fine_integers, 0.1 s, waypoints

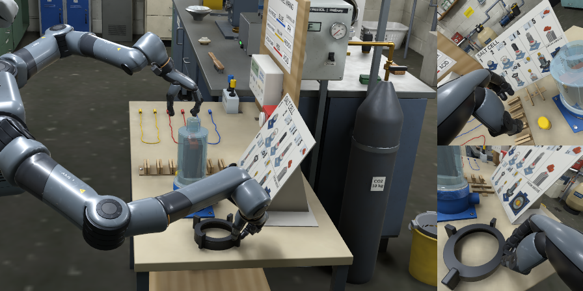R 639 -271 892, -21 30 -93, 82 57 0, 6, tips 17 31 124, 24 53 124, 6 53 124, -13 40 66. L 603 109 1102, 0 1 -100, -100 10 0, 50, tips 17 -13 124, 27 -80 125, 6 -80 124, -13 -40 67. Camera 24 -1535 1744, 36 84 -39, 93 -37 6
63932,-27136,89218,-12963,-24769,-2448,555,1692,3086,12373,2401,5298,12450,560,5283,12419,-1311,4020,6628,60331,10869,110187,-21076,23286,108,5037,1686,-1288,12357,2655,-7992,12474,560,-7959,12407,-1309,-4010,6661

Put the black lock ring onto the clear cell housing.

63867,-27207,89406,-13013,-24723,-2414,0,2203,6979,10479,2301,3603,11584,560,3864,11458,-1310,4017,6381,60353,10811,110181,-21104,23266,130,5087,1693,-1299,12359,2670,-8044,12475,560,-8026,12451,-1332,-4007,6573
